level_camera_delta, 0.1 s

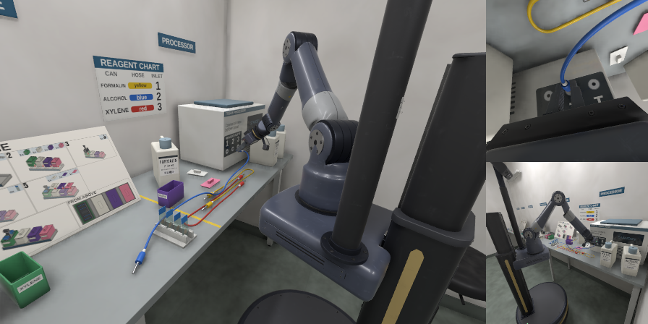R 3 333 1075, -60 72 35, -50 1 -87, 15. Base. Camera 447, 2 35 94, 100 -5 0

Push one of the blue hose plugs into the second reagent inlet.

R498498502501500501485 B500500500
